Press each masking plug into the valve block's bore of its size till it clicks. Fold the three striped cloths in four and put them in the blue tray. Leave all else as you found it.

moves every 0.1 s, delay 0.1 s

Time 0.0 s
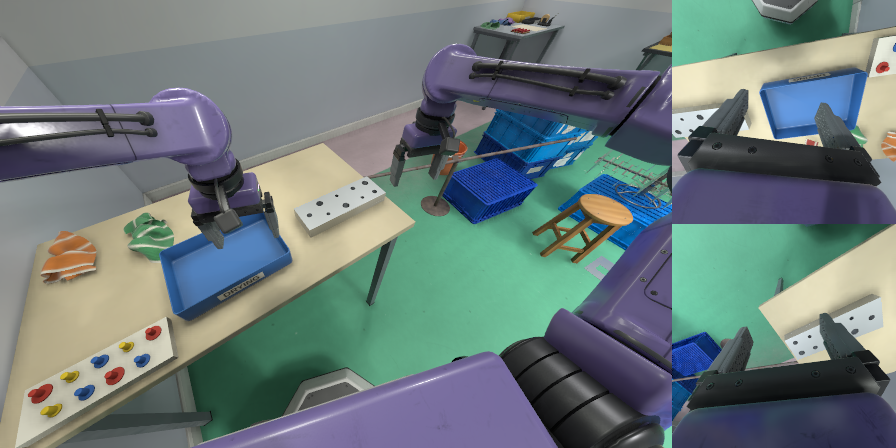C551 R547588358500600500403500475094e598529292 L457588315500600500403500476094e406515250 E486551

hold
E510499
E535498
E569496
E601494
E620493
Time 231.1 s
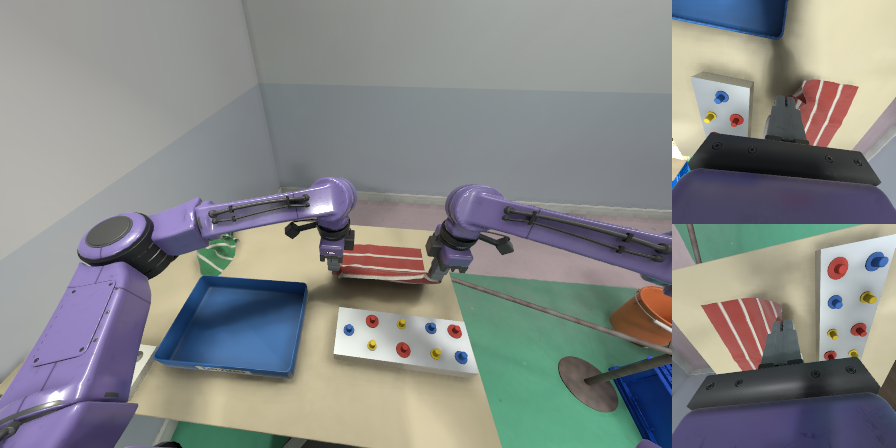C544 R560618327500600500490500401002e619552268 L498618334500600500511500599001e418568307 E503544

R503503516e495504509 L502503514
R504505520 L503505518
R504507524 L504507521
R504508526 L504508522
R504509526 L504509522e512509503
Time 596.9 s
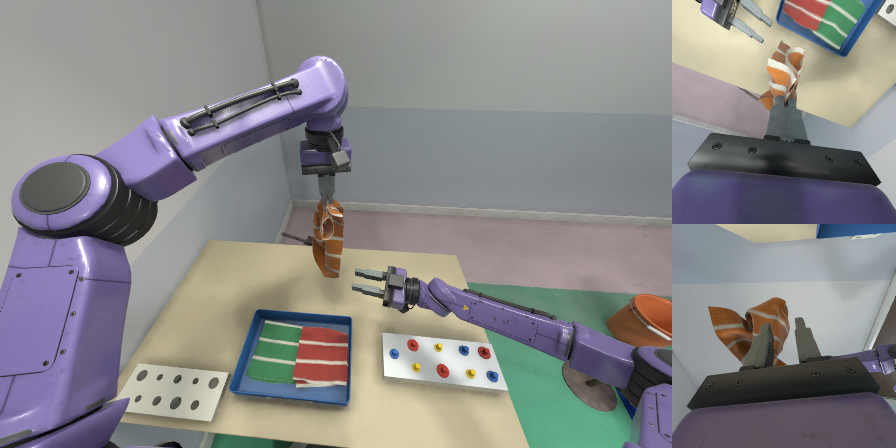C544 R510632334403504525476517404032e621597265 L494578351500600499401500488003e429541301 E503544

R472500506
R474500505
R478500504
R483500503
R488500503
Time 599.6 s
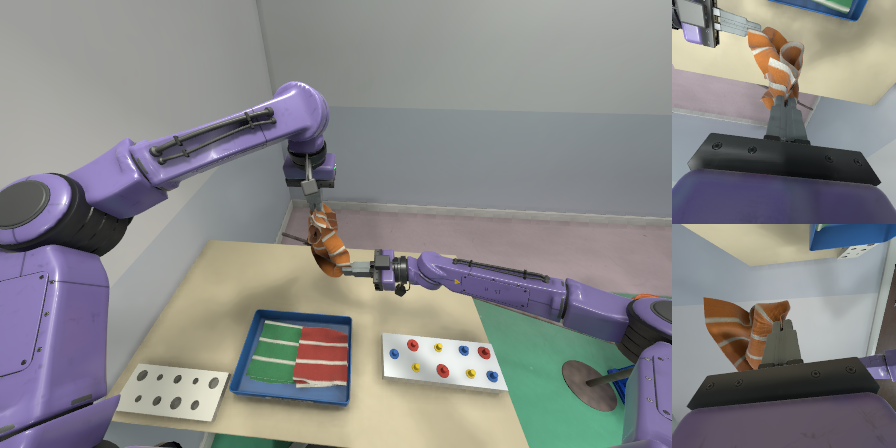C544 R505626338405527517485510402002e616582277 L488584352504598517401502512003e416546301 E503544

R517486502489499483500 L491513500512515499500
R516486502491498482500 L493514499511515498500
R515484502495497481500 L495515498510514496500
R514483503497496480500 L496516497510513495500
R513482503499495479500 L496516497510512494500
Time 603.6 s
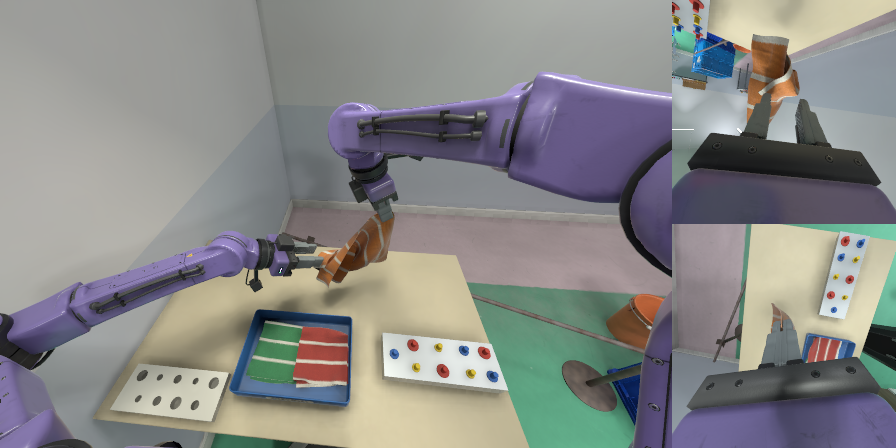C544 R528585345537593510526500403002e553515271 L488617342579550537457500590040e376586274 E503544

hold
hold
R502498501500499498500 L499503497500501499500
R504496502501497495500 L498507493500502498500
R506494503503495492500 L498511488501504497500
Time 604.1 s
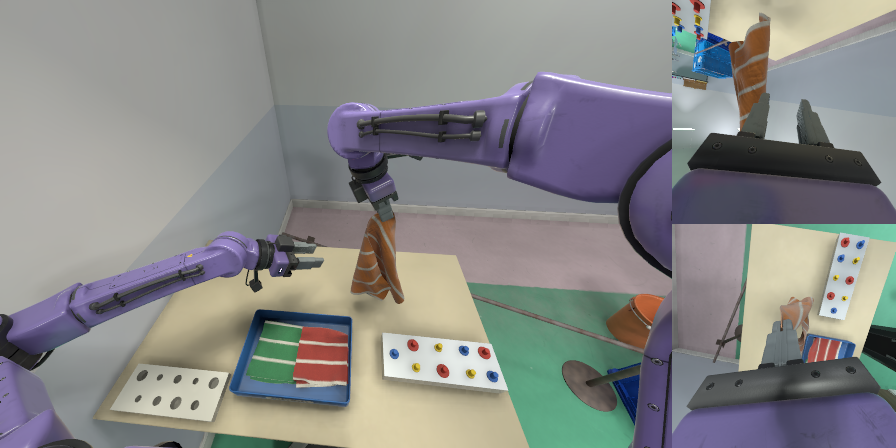C544 R528585345538592510526500403002e553515271 L487618342579549536458501591040e376586273 E503544

R507492503504494490500 L497514486502505496500
R508491503504493489500 L497516484502505495500
R509491503504493489500 L497516484502505495500
R509492504504493488500 L498516483502505495500
R509492504504494489500 L498516484502505495500
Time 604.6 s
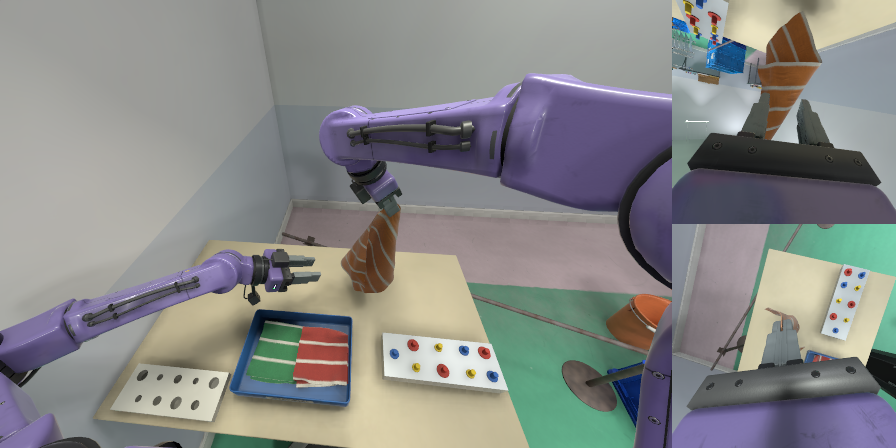C544 R532582346550584519535500406002e550514268 L486624335585543531465501594040e374588269 E503544

R507493504504495490500e497498497 L498514486502505496500
R505494503503496492500e502499499 L498511489502504497500
R503496502502497495500
L499503497
L500500499
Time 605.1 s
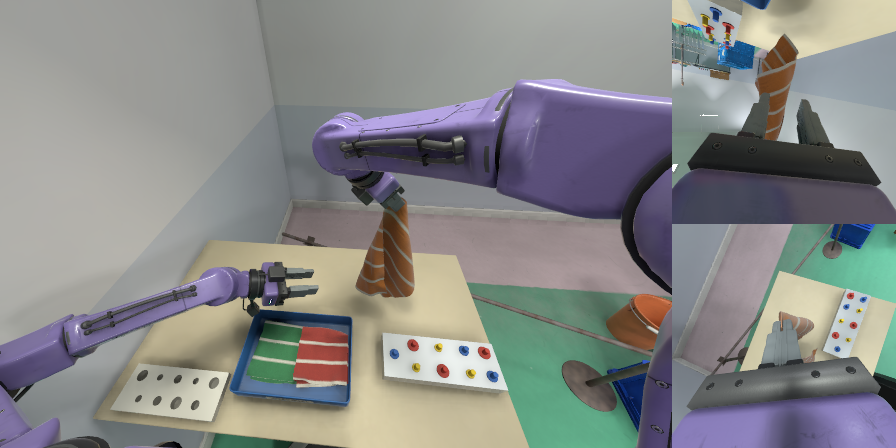C544 R534579348559576527542500409002e548513267 L485629330589537527470500596040e372591264 E503544

hold
hold
hold
hold
hold
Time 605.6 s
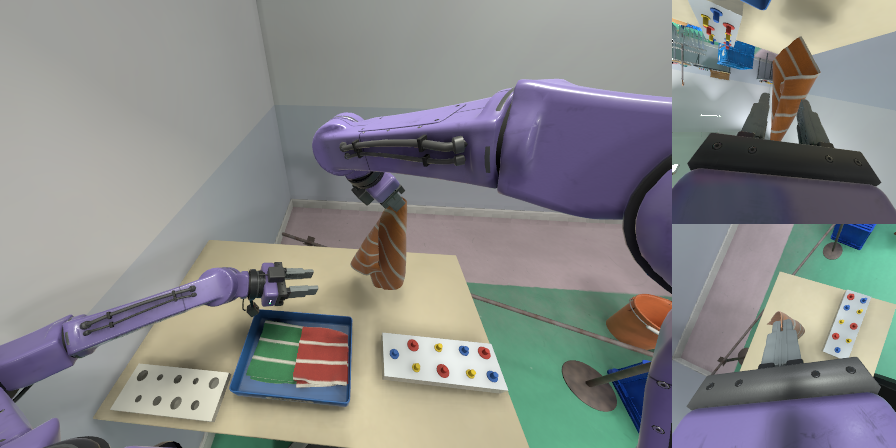C544 R534579348559576527542500409002e549513267 L485629330589538527470500596040e372591264 E503544

hold
hold
L500500500
hold
hold
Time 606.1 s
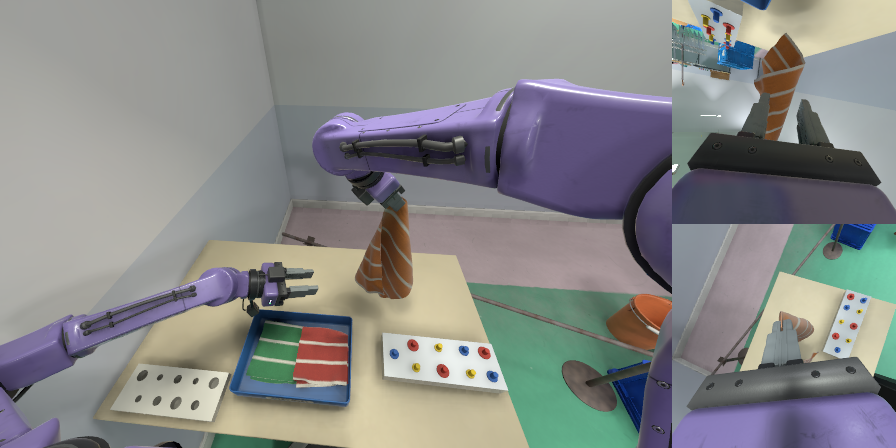C544 R534579348559576527542500409002e548513267 L485629330589538527471500596040e372591264 E503544

hold
hold
hold
hold
hold
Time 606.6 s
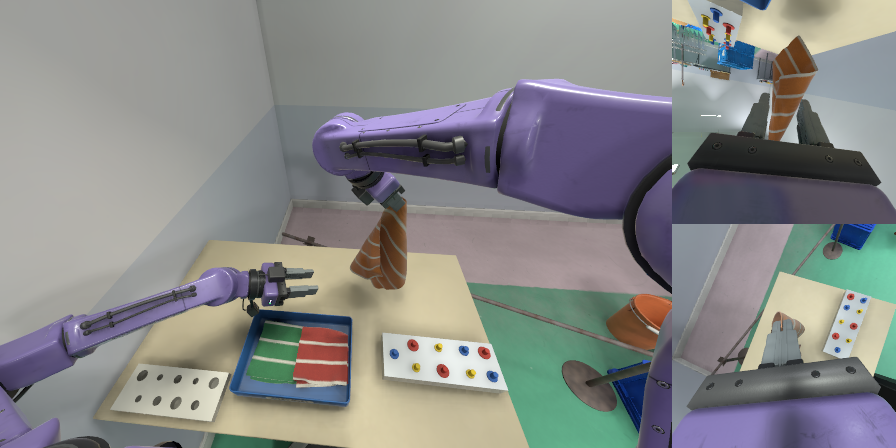C544 R534579348559576527542500409002e548513267 L485629330589538527471500596040e372591264 E503544

hold
hold
hold
hold
hold
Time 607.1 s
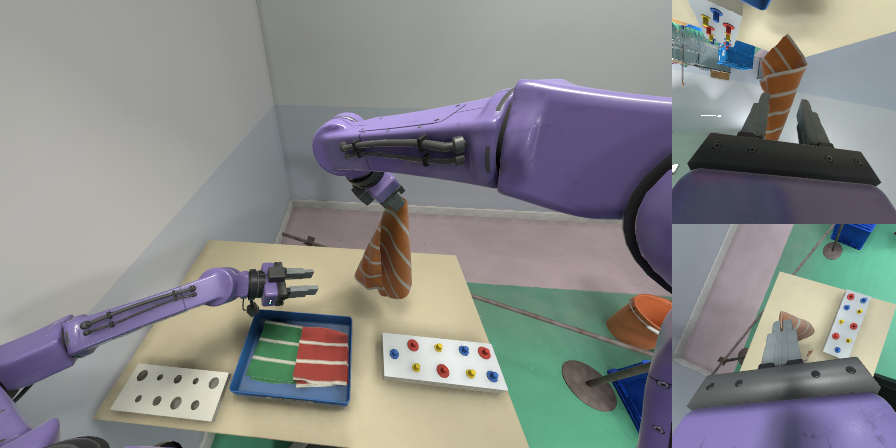C544 R534579348559576527542500409002e548513267 L485629330589538527471500596040e372591264 E503544

hold
hold
hold
hold
hold
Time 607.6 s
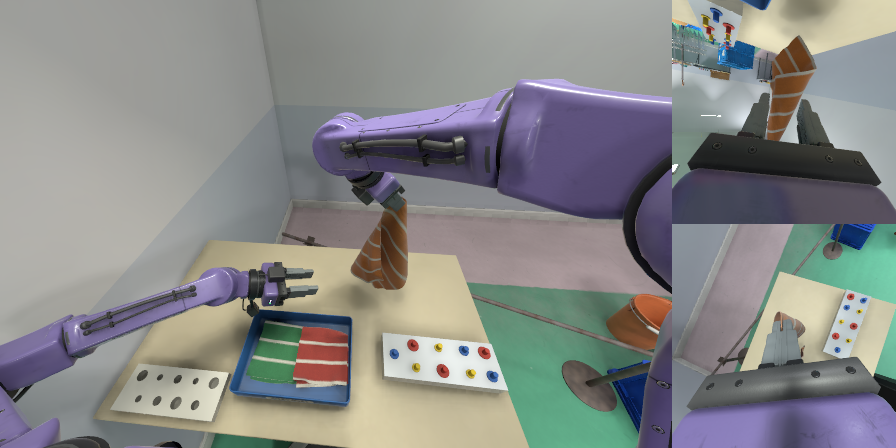C544 R534579348559576527542500409002e548513267 L485629330589538527470500596040e372591264 E503544

hold
hold
hold
hold
hold
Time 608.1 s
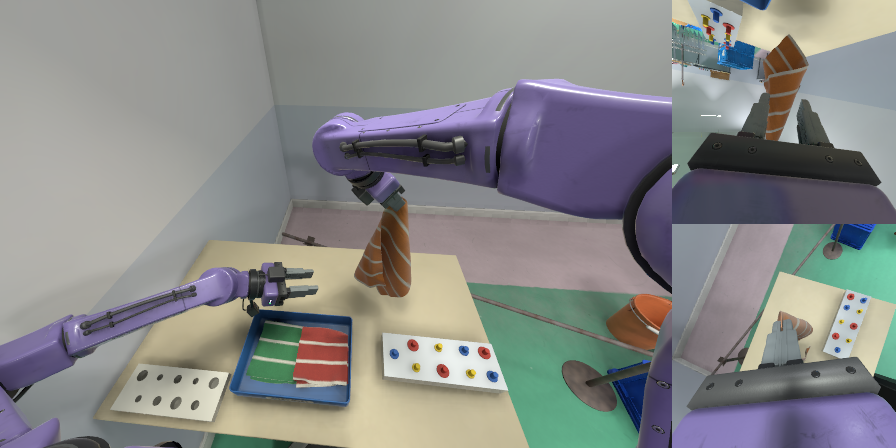C544 R534579348559576527542500409002e548513267 L485629330589538527470500596040e372591264 E503544

hold
hold
hold
hold
hold
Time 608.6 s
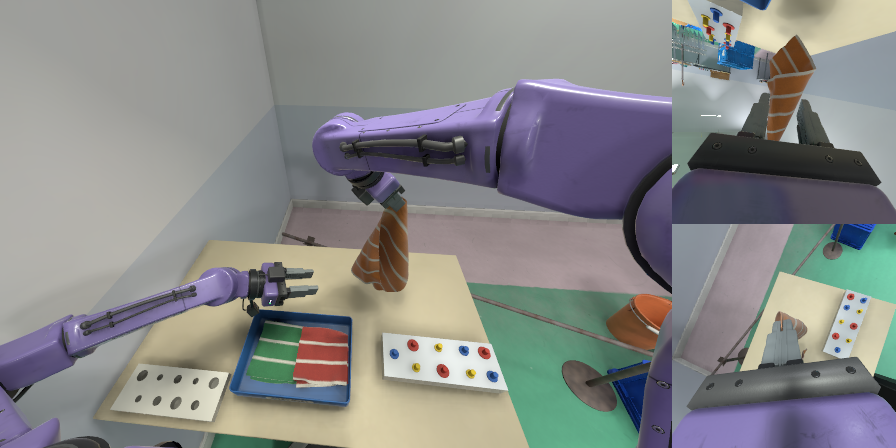C544 R534579348559576527542500409002e548513267 L485629330589538527470500596040e372591264 E503544

hold
hold
hold
hold
hold
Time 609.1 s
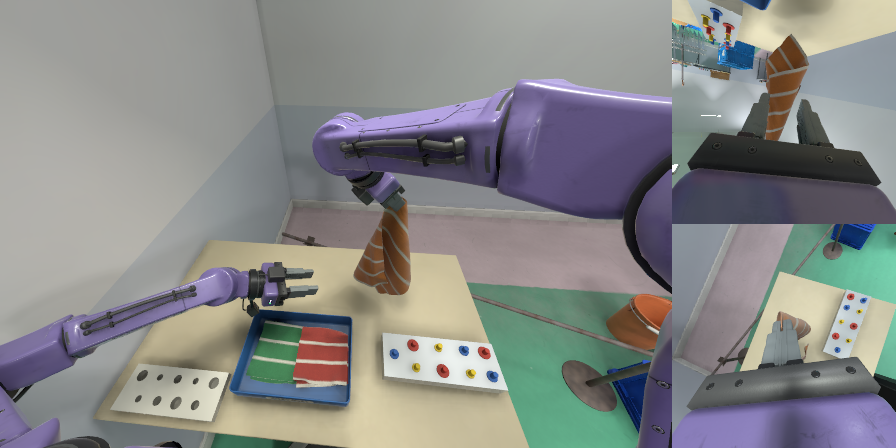C544 R534579348559576527542500409002e548513267 L485629330589538527471500596040e372591264 E503544

hold
hold
hold
hold
hold
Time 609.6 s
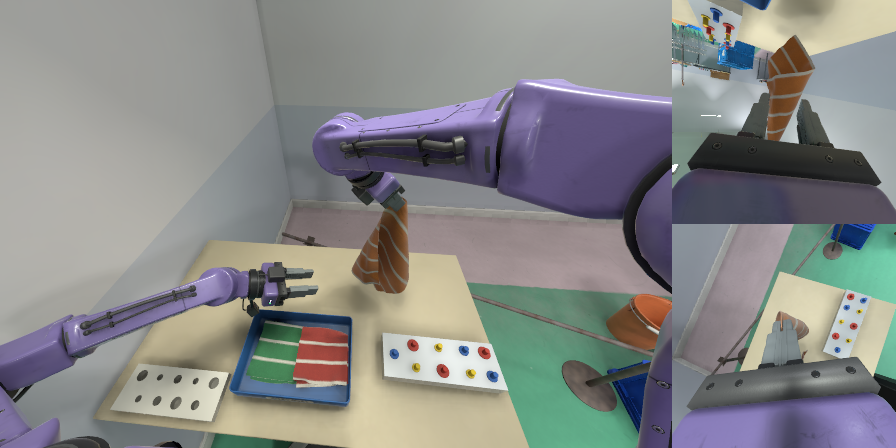C544 R534579348559576527542500409002e548513267 L485629330589538527470500596040e372591264 E503544

hold
hold
hold
hold
hold
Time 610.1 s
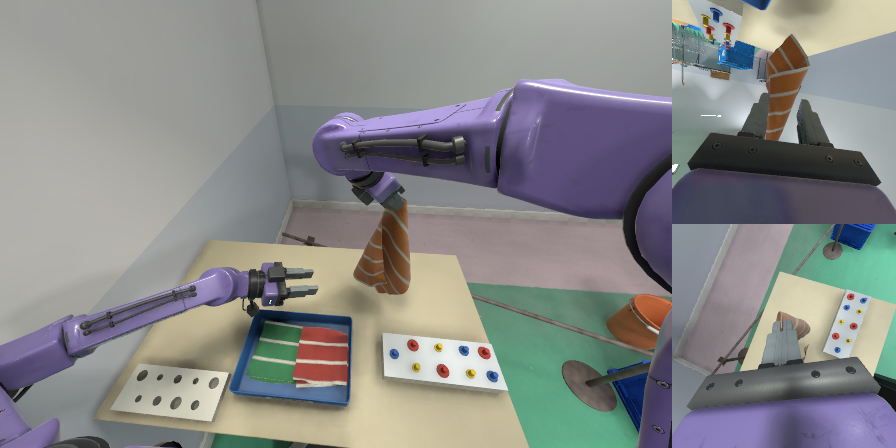C544 R534579348559576527542500409002e548513267 L485629330589538527471500596040e372591264 E503544

hold
hold
hold
hold
hold
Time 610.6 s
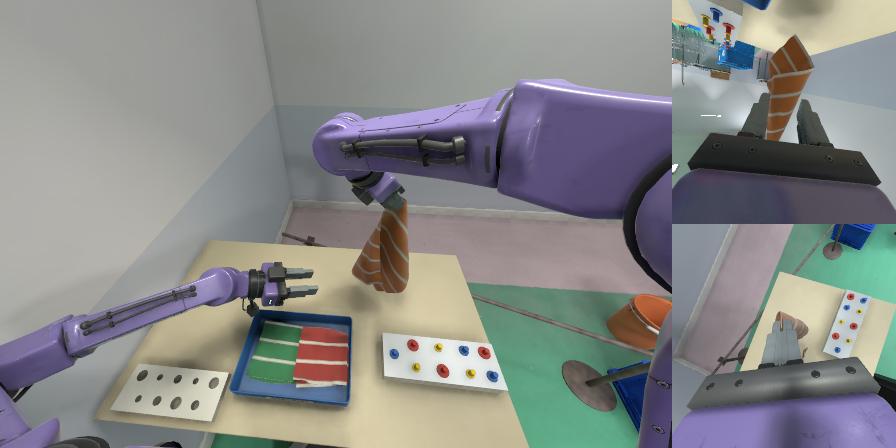C544 R534579348559576527542500409002e548513267 L485629330589538527470500596040e372591264 E503544

hold
hold
hold
hold
hold
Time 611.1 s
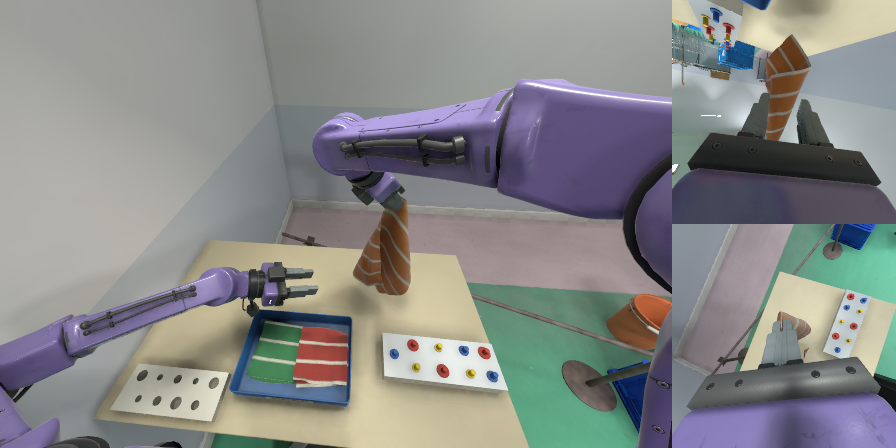C544 R534579348559576527542500409002e548513267 L485629330589538527471500596040e372591264 E503544

hold
hold
hold
hold
hold
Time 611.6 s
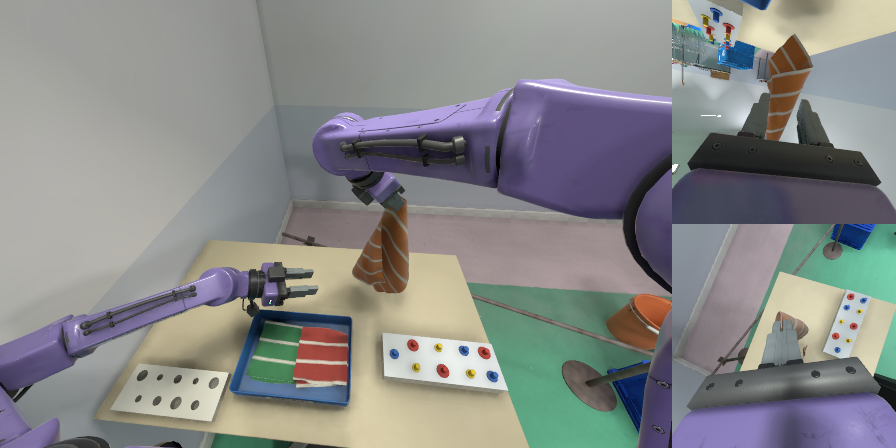C544 R534579348559576527542500409002e548513267 L485629330589538527471500596040e372591264 E503544

hold
hold
hold
hold
hold
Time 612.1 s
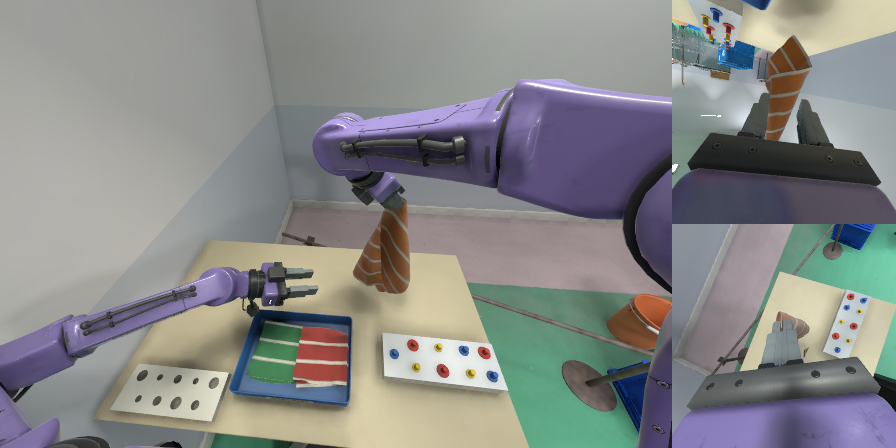C544 R534579348559576527542500409002e548513267 L485629330589538527471500596040e372591264 E503544

hold
hold
hold
hold
hold
